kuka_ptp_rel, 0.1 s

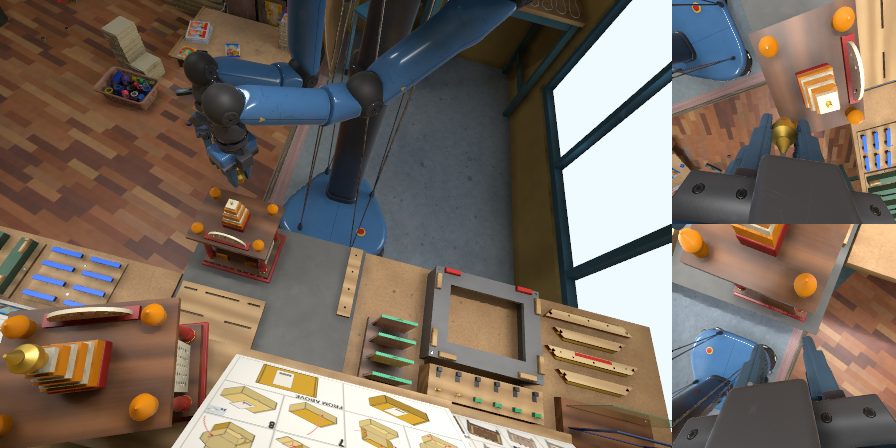R joints 39 -8 129 25 -109 -58, 379 -340 1056, 37 21 -91, 50 -87 1, 41. L joints -51 49 60 0 -109 110, 467 -252 1128, 0 0 -100, 86 -50 0, 27. Torso joints 828. Base. Camera 889 -9 1822, -47 1 -89, -22 97 13

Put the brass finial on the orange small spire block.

R: PTP_REL {A1 -0.24, A2 -0.32, A3 0.53, A4 -0.10, A5 -0.01, A6 0.21}
L: PTP_REL {A1 0.06, A2 -0.56, A3 1.28, A4 0.03, A5 -0.59, A6 -0.06}
L: GRIP(0.0)
SET_base({forward 0.2, left -0.4, turn_left -0.01})
